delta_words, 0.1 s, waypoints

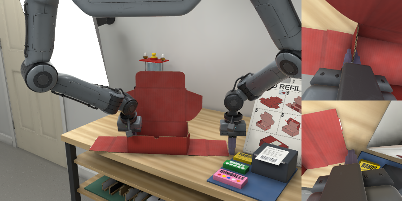R 307 576 1145, 1 100 0, 99 -1 -13, 0. L -90 568 1254, 6 91 42, 99 0 -13, 7. Base. Camera 588, -1 30 95, 100 2 0

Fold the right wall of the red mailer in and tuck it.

R left 7 near 1 tipaway 0 open 3 L left 1 down 12 near 6 tipaway 0 close 2 B500500500
